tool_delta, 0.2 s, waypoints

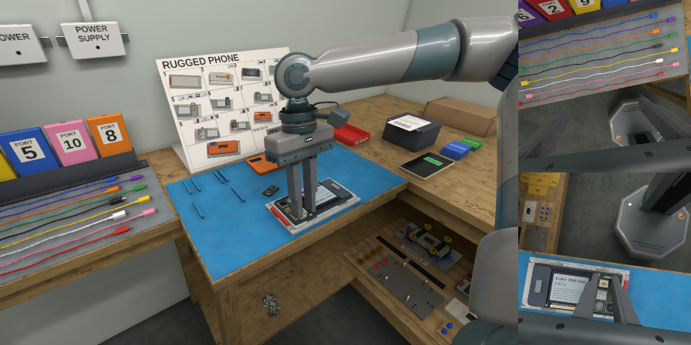R 93 353 389, 12 97 -19, -85 0 -53, 23. L -455 157 236, 0 100 0, 88 0 47, 128. Base. Head -28 34. Camera 384, 0 56 83, 100 0 0

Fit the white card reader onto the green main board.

R503499489500500500495 L500499500 B501500500
